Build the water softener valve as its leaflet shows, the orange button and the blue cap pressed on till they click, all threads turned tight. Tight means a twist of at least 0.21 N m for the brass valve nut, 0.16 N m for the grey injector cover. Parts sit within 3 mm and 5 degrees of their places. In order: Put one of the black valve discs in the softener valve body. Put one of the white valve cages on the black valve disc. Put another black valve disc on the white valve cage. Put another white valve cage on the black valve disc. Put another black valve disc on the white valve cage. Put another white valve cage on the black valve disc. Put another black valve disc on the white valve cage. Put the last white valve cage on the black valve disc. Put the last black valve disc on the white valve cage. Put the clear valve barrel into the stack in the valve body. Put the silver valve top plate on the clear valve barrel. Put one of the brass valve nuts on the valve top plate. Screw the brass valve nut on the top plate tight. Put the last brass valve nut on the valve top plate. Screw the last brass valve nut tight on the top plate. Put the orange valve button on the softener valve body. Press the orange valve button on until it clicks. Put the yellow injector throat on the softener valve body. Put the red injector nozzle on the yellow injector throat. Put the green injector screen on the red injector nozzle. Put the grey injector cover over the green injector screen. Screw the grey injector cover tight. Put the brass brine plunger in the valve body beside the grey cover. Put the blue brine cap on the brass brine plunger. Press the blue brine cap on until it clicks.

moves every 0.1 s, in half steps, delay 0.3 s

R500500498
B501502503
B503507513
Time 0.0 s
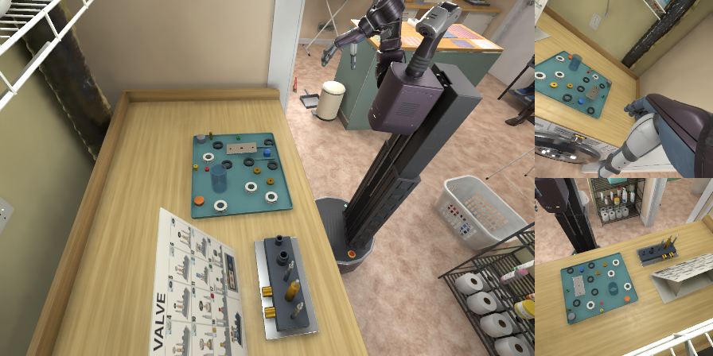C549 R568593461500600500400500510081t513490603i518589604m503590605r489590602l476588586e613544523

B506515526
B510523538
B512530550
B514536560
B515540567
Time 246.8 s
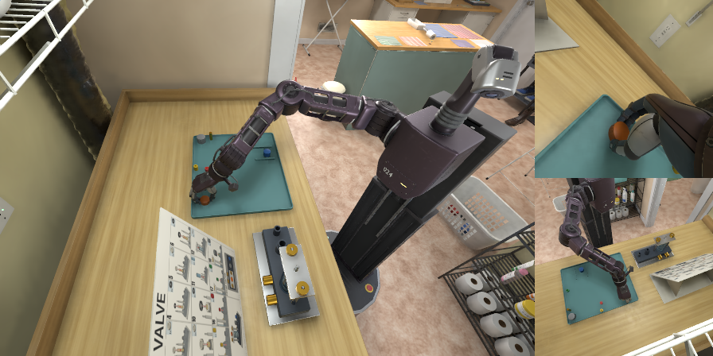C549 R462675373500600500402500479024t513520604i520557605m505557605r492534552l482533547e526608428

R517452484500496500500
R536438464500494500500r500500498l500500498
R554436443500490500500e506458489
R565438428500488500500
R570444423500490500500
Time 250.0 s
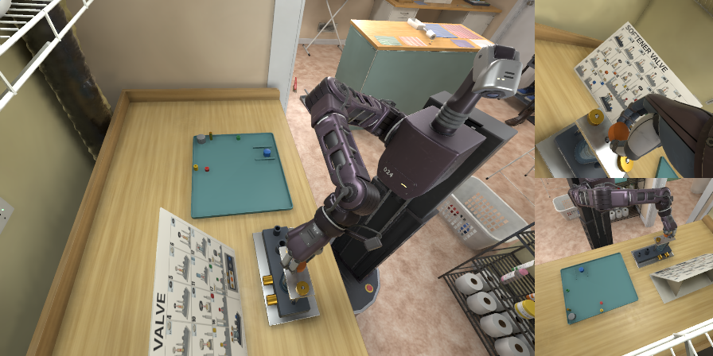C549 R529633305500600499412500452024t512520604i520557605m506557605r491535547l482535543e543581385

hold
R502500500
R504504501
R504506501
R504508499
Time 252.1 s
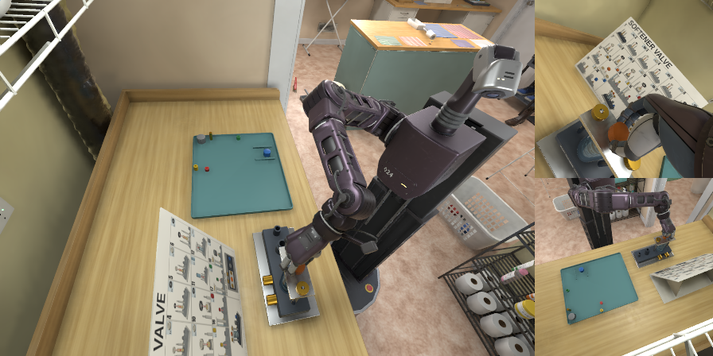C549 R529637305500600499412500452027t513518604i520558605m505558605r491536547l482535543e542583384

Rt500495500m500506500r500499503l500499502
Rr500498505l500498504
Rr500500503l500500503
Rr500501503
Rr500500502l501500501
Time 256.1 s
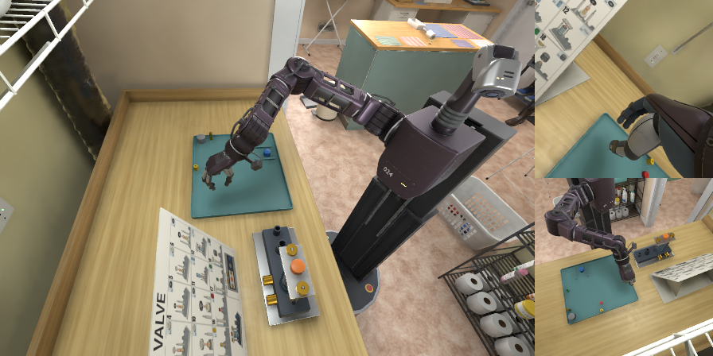C549 R474648372500600500403500474027t513519604i520559606m505559605r492534556l482533550e530595437

R440536589500506500500e501530526
R440536589500506500500e500532520
R440534589500506502500e498530513
R446530578500506502500
R461520559
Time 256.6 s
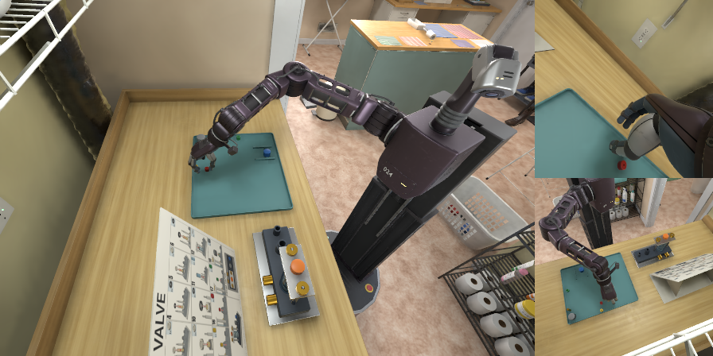C549 R458658396501600500402500480027t513519604i520559606m505559605r492534556l482533550e531602445

R476510535500504502500
R492502514
hold
hold
hold
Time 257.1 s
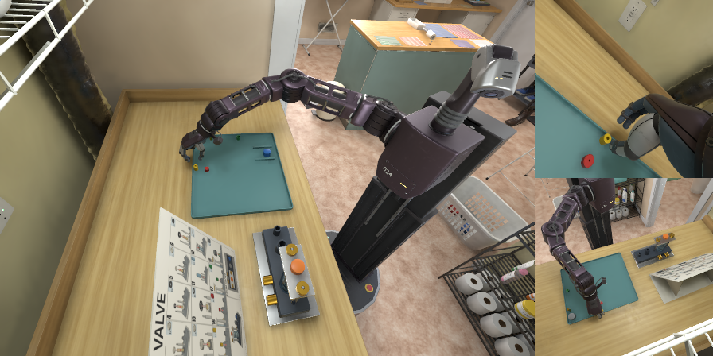C549 R448663410500600500401500484027t513519604i520559606m505559605r492534556l482533550e530607446

hold
R504498497
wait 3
R504522499
R504544499t500501500i500498500m500499500
R502550500t500506499i500496499m500497499r500500499
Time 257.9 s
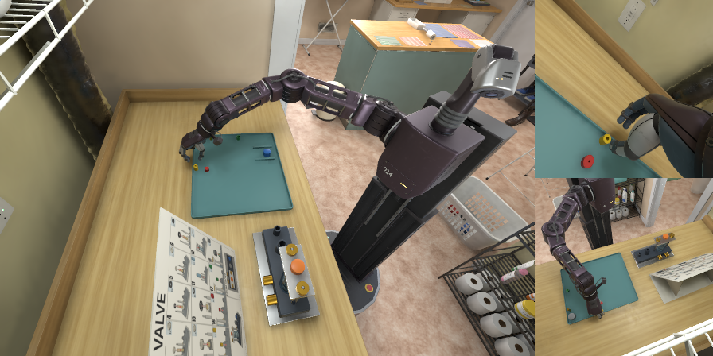C549 R448663409500600500401499484027t513519604i520559606m505559605r492534556l482533550e530607446

R502538500t500501500i500498500m500499500r500501500
R504520497t500505499i500497499m500498499r500500499
Rt500499500i500501500m500500501r500500501
R504498499
Rt500502501i500496501m500496501
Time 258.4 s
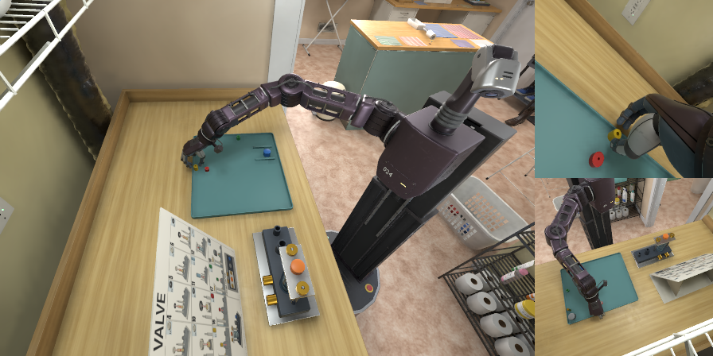C549 R448673409500600500401500484022t513522604i520556605m505557605r492534555l482533550e529612444

Ri500496501m500494500
Rt500504500i500495500m500493499
Rt500505500i500493499m500493499
Rt500505500
Rt500501500i500499500m500499500
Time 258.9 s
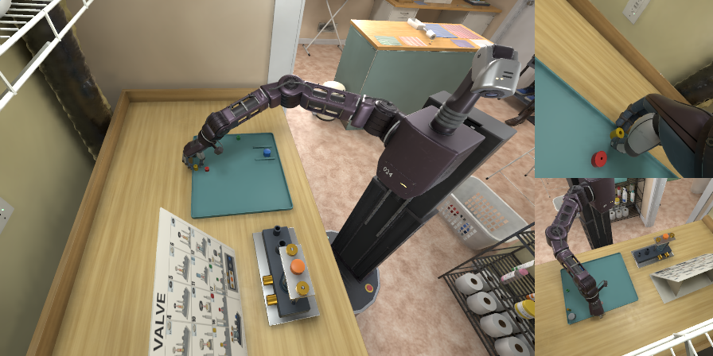C549 R448673409500600500401499484015t513525605i520552606m505552606r492534556l482533550e529612444

Rt500505498i499499499m500498498r500500499
Rt500508497i499498499m500497498r500500497l500500498
Rt500506498i500498499
Rt500506498i500497499m499496499
Rt500506499r500500498l501500498
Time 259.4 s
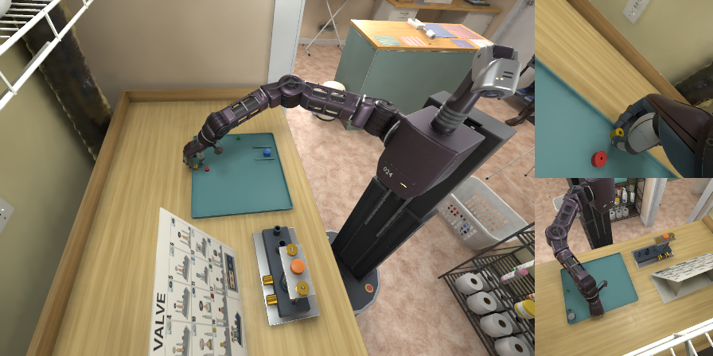C549 R448673409500600500401499484010t513527604i520549605m506550605r492534555l482533549e529612444

Rr500500498
Rr500500498l500500498
R506496497
R512488489500498500500
R524480477502496500500t500506498r500501498l500501499
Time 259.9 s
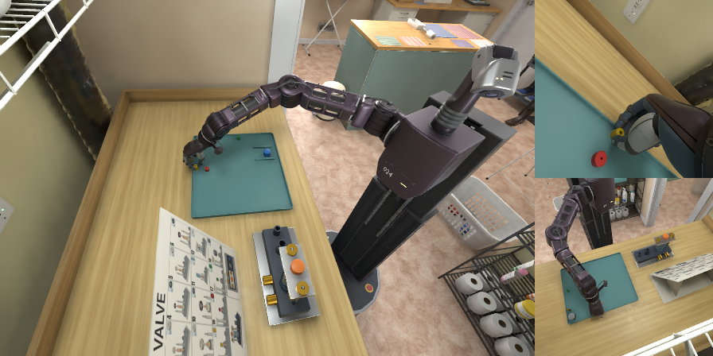C549 R448673409500600500401499484009t513527605i520549605m505550605r492534552l482533546e529612444

R546478456502494500500e506472511
R567480436500492500500e505478513
R577480424500492500500e507488515
R578478421500490500500t500507498i499497499m500495498r500501499
R578476419500490498500t500508498i499496499l500500499
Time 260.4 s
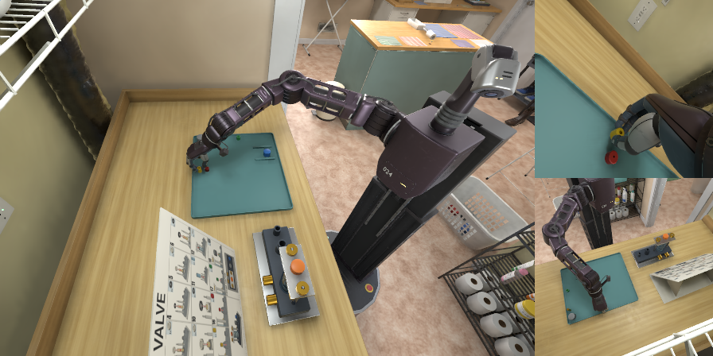C549 R457669401500600500402500480009t513527604i520549605m505550605r492534549l482534545e530607447

R580474419500490498500t500509498r500501499
R580474421500490500500m500495498r500501498l500501498
R579474423500490500500e495480474
R578472421500490500500e496472468
R576472422500490498500e494474460
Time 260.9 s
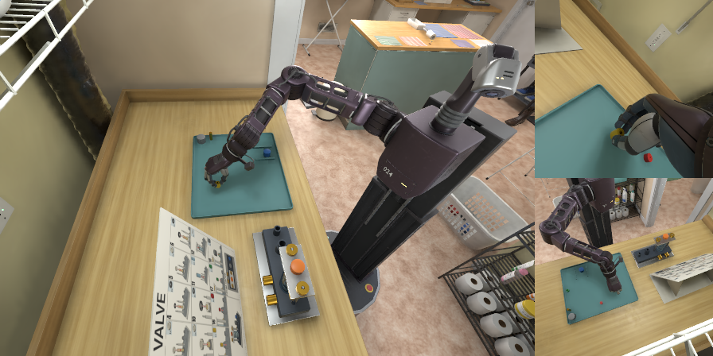C549 R476663380500600500404500472009t513527605i520548605m505549605r492536548l482534544e530604446

R578470421500490498500e493478454
R578470421500490498500e494476450
R578472421500490500500e499466441
R578472419500490500500e501464435
R578476419500490500500e503472432
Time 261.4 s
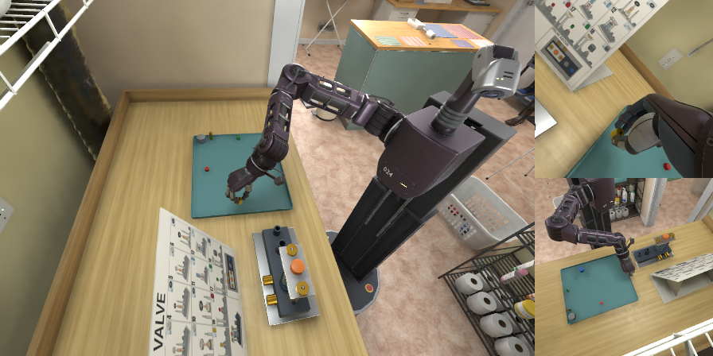C549 R496656360500600500407500463009t513527605i520548605m505549605r492536547l481535543e529598434

R578480419500490500500e505478430
R576488420500490500500e507484423
R572494423500490498500e511486422
R559500435
R542502455498496500500t500507498i499497499e512490455
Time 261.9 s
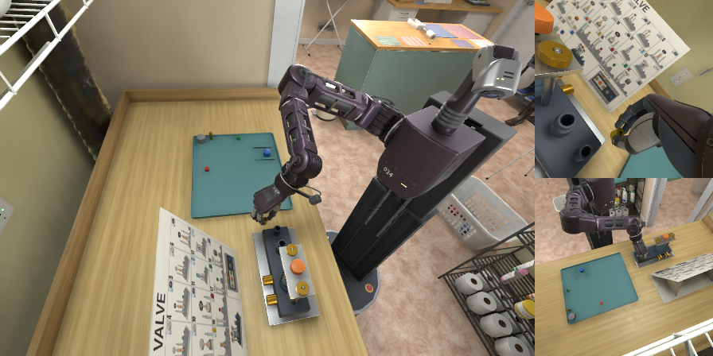C549 R515651339500600500411500455009t513527605i520548605m505549605r492536547l481535543e529591415

R522504477t500506498r500500501l501500501e508492476
R509502494500498500500i500498499m500496498l501499501
hold
Rr500499501
hold
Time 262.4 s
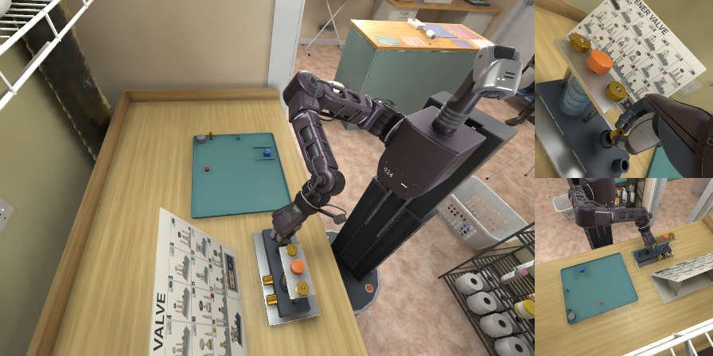C549 R524651329500600500412500452009t513527604i520548605m505549605r492536548l482535543e532589405

hold
R504500499
R504502497
R504506497
R502508498
R502508500
R504508499
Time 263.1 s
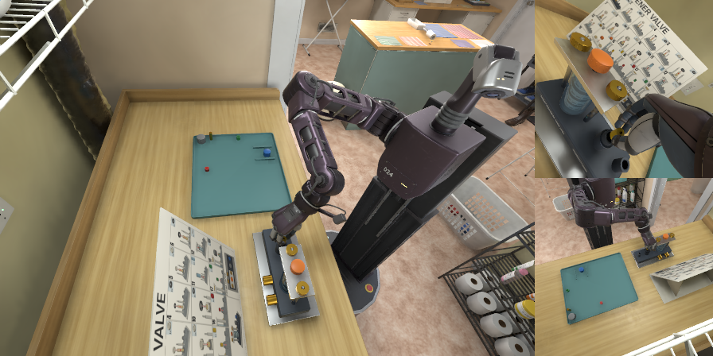C549 R524652329500600500412500452009t513527604i520548605m505549605r492535549l482534544e532589405

R504508499
R504508499
R502508500
R504510499
hold
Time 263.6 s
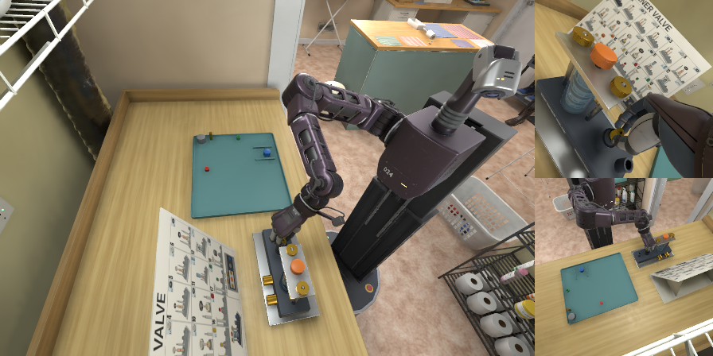C549 R524654329500600500412500452009t513527604i520548605m505549605r492535549l482534544e531590404

R504504499
R502500500
hold
hold
Rt500503499i500499500m500498499
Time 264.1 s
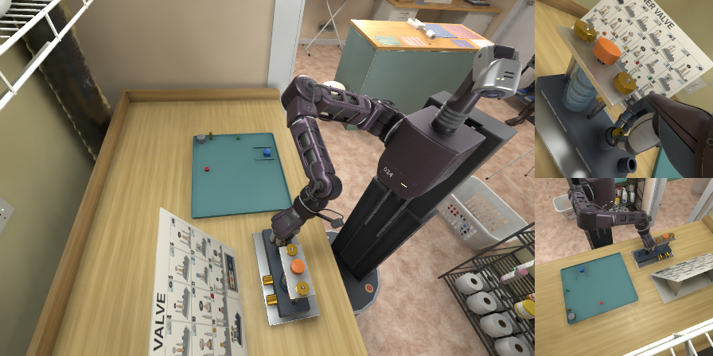C549 R524656329500600500412500452009t513527604i520548605m505549605r492535549l482534544e531591404

Rt500499500i500499500m500499500
Rt500498500i500502500m500502500
Rt500496500i500505500m500504500
Rt500494500i500509500m500509500r500500502l500500501
Rt500496500r500499504l500498502
Rm500505500l500499504
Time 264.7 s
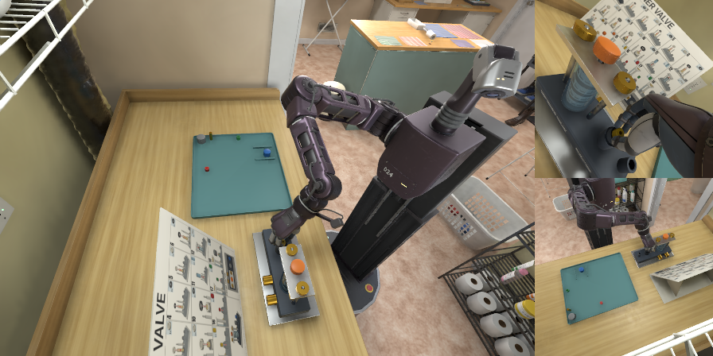C549 R524656329500600500412500452012t513525605i520549605m505551605r492535549l482534544e531591404

Rm500501500r500500503
R504498499r499500503l500500502
R504496499l500500501
R494494509t500499500i500502500m500501500r500500502l500500501
R475494527500504500500r500500501l500500501
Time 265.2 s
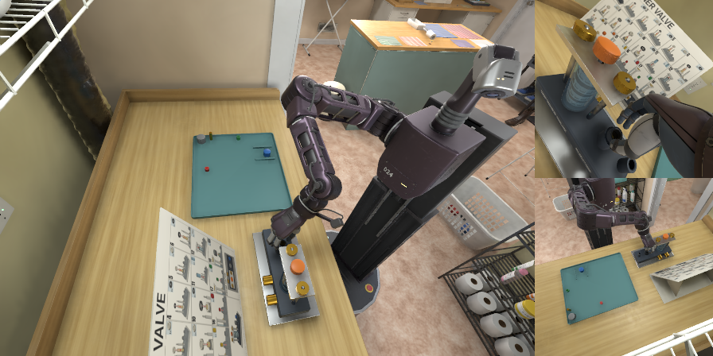C549 R524656329500600500412500452025t513521604i520558605m505558605r492534553l482533548e531591404

R453496550500508500500l500500501
R436498568500510500500l500500501e491502567
R430498579500512502500e493502577
R428498581500512502500e497504576
R429502583500512500500
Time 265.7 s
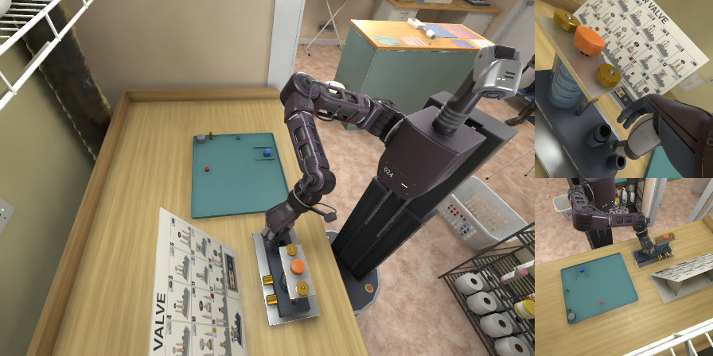C549 R517655336500600500411500455027t512520604i520559605m505559605r492534555l482533549e529592414

R431504583500512500500
R433504584500512500500
R435504584500512500500e508512564
R435504586500514502500
R435506586500514502500
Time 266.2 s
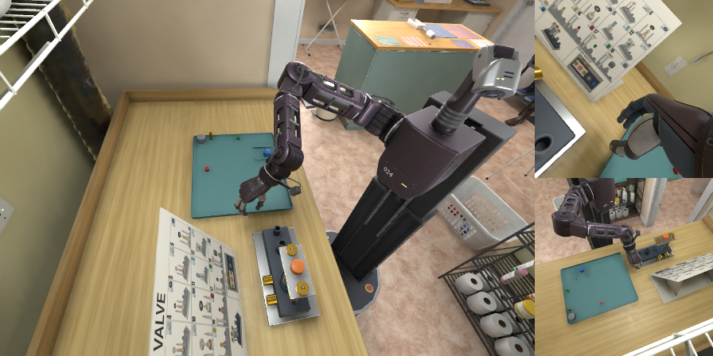C549 R498656358500600500406500465027t512520604i520559605m505559605r491534555l482533549e529595434

R436510588502514500500
R437510586502514500500
R437512586500514502500
R437514586500516502500
R437518586500516500500
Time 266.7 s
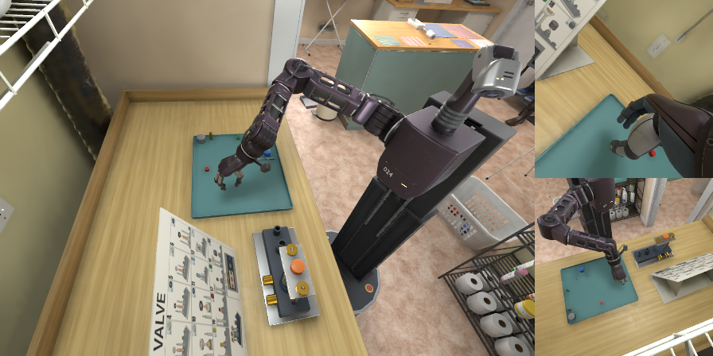C549 R480658381501600500403501476027t512520604i520559605m505559605r491534555l482533549e532600448

R439520581500514500500
R444520570500512502500
R457514551500510502500
R475508529
R492502512
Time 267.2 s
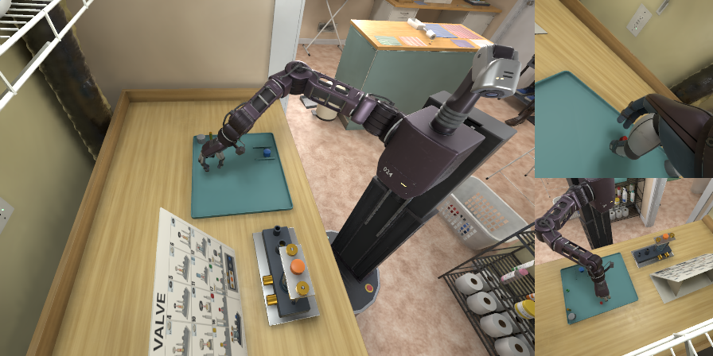C549 R464663403501600499401501489027t512520604i520559605m505559605r491534555l482533549e534606454

R500498502502502502500
hold
hold
hold
R502524498
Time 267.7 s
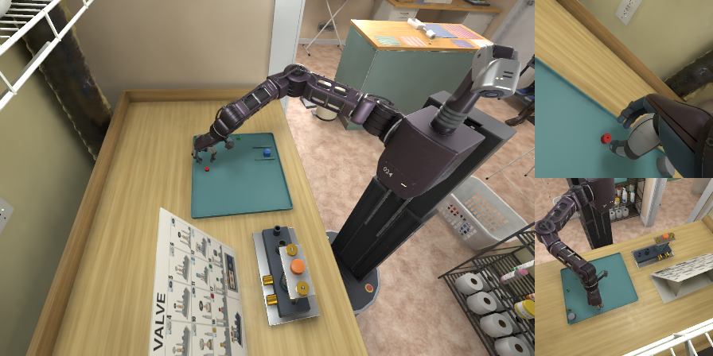C549 R459664409500600500400500493027t512520604i520559605m505559605r491534555l482533549e533607453

R502546498m500499500
R502550498t500505499i499498500m500497499l501500500
R504538499t500502500m500498500l501500501
R504520499t500504499m500498499l501500500
Rt500499500i500501500m500501500
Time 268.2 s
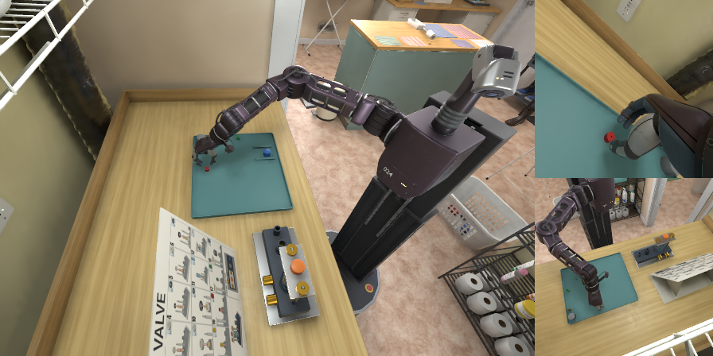C549 R458671409500600500400500493027t512520604i520559605m505559605r491534555l482533550e532609452

Ri500499500m501500500
Rt500502501i500496501m500496501
Ri500496500
Rt500504500i500495500m500495500
Rt500505500i500494500m500494500
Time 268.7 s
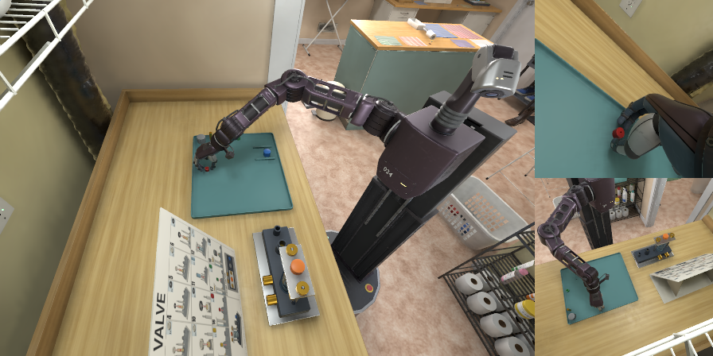C549 R459675409500600500400500493022t512522604i520557605m506557605r491534555l482533550e532611452

Rt500505500m500494500
Ri500495500
Rt500503499i500499499m500498498
Rt501508497i500497498m500496497r500500498l500500498
Ri500499498m500497497
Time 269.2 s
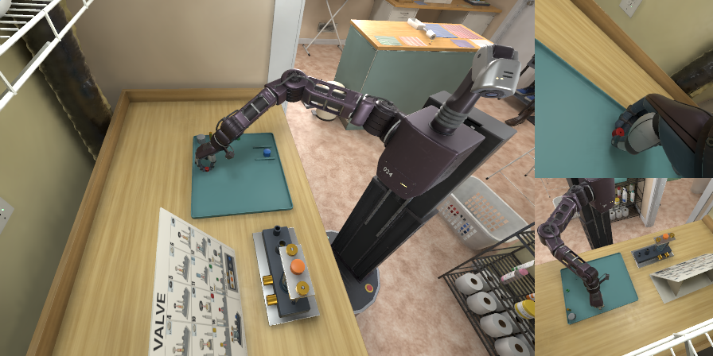C549 R458674409500600500400500493011t513526605i520550606m505550606r491534555l482533550e532611452

Ri500497500m500496499r500500498
Ri499497500m500495499r500500498l500500498
Rt500506499r500500498
Rr500500498l500500498
R504496497
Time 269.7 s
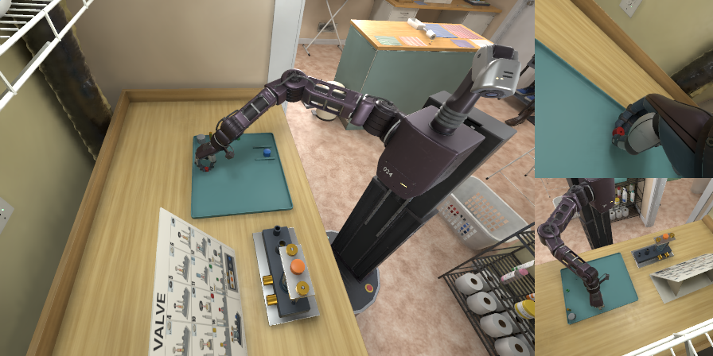C549 R459675409500600500400500493010t513528604i520550606m506551606r492534553l482533547e532611452

R512488487500498500500t500507498r500501498l500501499
R523478473500496500500
R545474446500492500500e502480500
R563476425500488500500e498480492
R571474413500486500500e498480488
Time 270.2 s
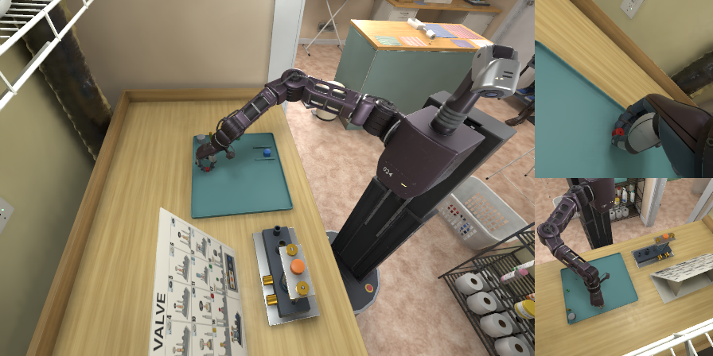C549 R460672406500600500400500492010t513527605i520549606m506550606r492535550l482534545e532610452

R574472410500486500500t500508498r500501499l500500499e494482481
R574470412500486500500t500509497m499494497e493480475
R575470414500486498500t500510497i500497499r500501498l500501498e492480469
R575470414500486498500e491480463
R577468414500486500500e492474457
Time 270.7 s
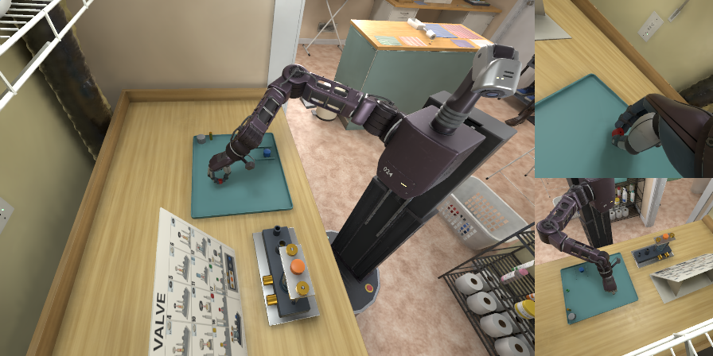C549 R477666385499600500402499480010t513527605i520549606m506550606r492536549l482534545e531604448

R577468416500486500500r500500499
R577466416500486500500
R577468416500486498500
R579468415500486498500e497472433
R579474415500486500500e500472429
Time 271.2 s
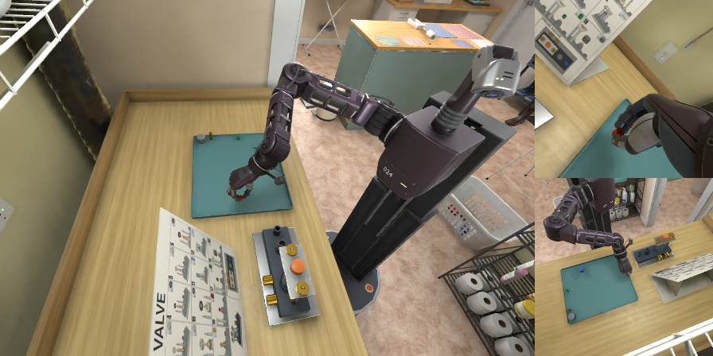C549 R496658363499600500405500468009t513528604i520549605m505550606r492536547l482535543e529598436

R577480414500486500500e503476424
R576488410500486500500t500508498e510472415
R569494413500488500500e516470413
R556500430498490500500e516480427
R539504450498492500500t500509497
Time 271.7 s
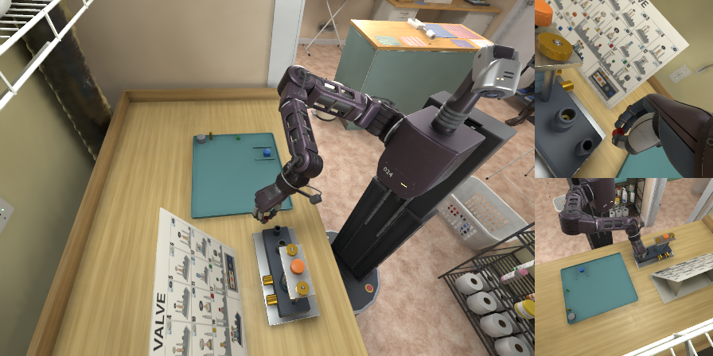C549 R516652340500600500410500457009t513528604i520549605m505550606r492536547l482535543e529591416

R519506474t500508498m500495498
Rt500507498i499498499r500500501
R502502500l501500501
hold
hold
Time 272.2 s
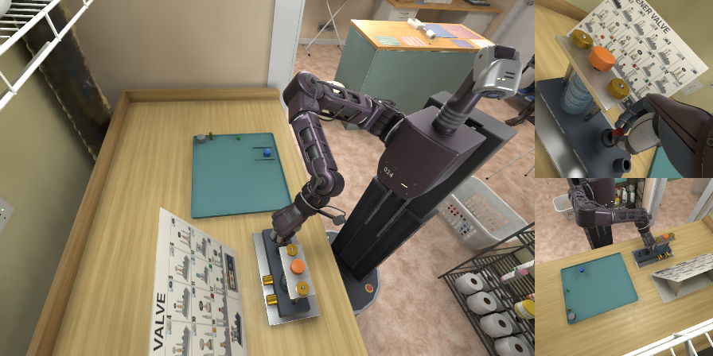C549 R524653329500600500412500452009t513527605i520549605m505550606r492536547l482535543e532589404

R504498499
hold
R504502499
R502506500
R502508500
R502508500
R504510499
